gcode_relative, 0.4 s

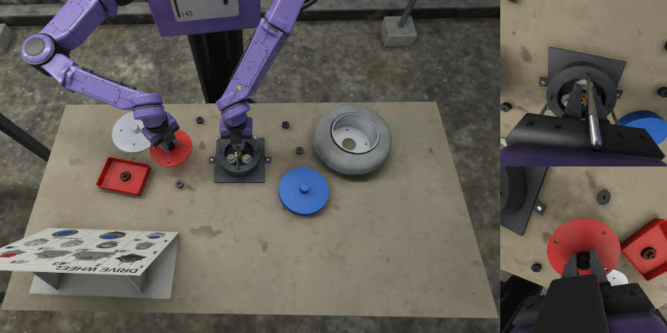R 457 -170 88, 0 0 -100, 62 -78 0, 25. L 472 52 72, 0 0 -100, 12 99 0, 14. Base. Camera 967 68 957, -42 1 -91, 10 99 -3

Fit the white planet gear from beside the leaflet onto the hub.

T1 G91 G1 X0.0 Y0.0 Z0.0 A0.0 B0.0 C0.0 S0.0
T2 G91 G1 X0.2 Y-0.2 Z-11.9 A0.0 B0.0 C0.0 S0.1
